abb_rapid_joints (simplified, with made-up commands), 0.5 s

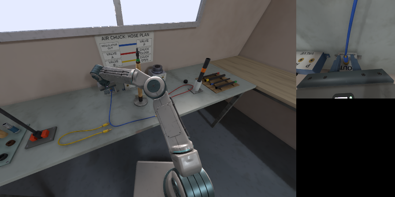R joints -16 58 65 63 -73 76 48, 601 456 59, 41 4 -91, -41 90 -14, 30. Torso joints 283. Base. Camera 6 153 540, 73 2 -68, 3 -100 0
MoveAbsJ [-16.4,57.6,65.2,63.0,-72.6,76.2,47.8], v10, fine, tool0;
g_MoveTo 30.4;
Set_torso [283.3];
Set_base [0.0,0.0,0.0];

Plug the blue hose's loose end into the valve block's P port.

MoveAbsJ [-16.2,50.5,64.6,66.6,-67.9,81.5,59.1], v150, fine, tool0;
